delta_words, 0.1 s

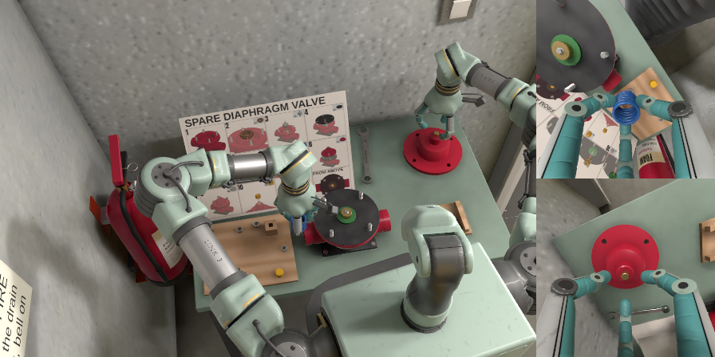R 346 1190 966, 0 100 0, -69 0 -72, 49, tips 0 -32 146, 28 17 146, -28 16 146. L -38 1137 661, -1 100 0, -3 0 -100, 33, tips 0 25 146, 21 -11 146, -21 -13 146. Camera 1307, -8 82 57, 100 10 0

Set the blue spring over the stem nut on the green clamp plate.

R right 0 open 1t500500500i500500500m500500500 L right 65 up 1 away 25 tipaway 0 close 15t500490496i488507494m512507495
